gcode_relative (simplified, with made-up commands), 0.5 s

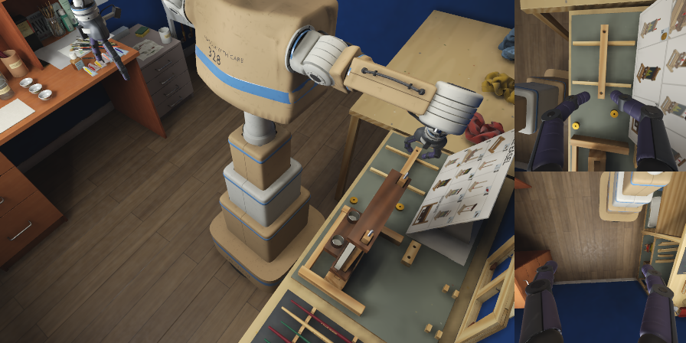R 337 -231 541, 0 0 -100, 0 100 0, 126, tips 0 -74 146, 0 74 147. L -234 509 204, -25 -18 -95, -19 97 -13, 31, tips 0 24 146, 0 -23 147. Base. Camera 643 674 1100, -41 -46 -79, -68 73 -6

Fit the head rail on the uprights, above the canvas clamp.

T2 G91 G1 X-46.4 Y-19.6 Z-94.1 A6.3 B0.0 C-4.0 S30.5
